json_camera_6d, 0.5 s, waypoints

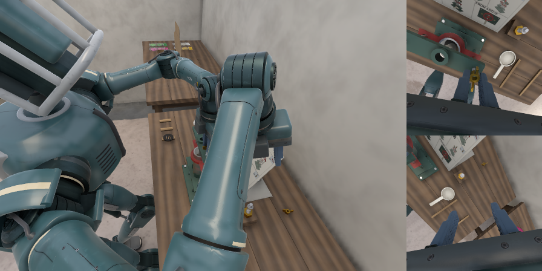R 120 55 416, 28 64 71, 96 -14 -25, 60. L 15 36 633, -6 74 67, 43 62 -65, 17. Base. Camera 749, 5 -74 -67
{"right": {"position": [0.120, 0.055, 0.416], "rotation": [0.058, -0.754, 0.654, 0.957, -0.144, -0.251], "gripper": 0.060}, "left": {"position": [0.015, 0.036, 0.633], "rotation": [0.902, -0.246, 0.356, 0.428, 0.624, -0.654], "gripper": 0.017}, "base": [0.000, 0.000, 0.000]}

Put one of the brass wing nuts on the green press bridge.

{"right": {"position": [0.120, 0.055, 0.416], "rotation": [0.058, -0.754, 0.654, 0.957, -0.144, -0.251], "gripper": 0.060}, "left": {"position": [0.012, 0.049, 0.644], "rotation": [0.902, -0.252, 0.350, 0.428, 0.622, -0.655], "gripper": 0.000}, "base": [0.000, 0.000, 0.000]}
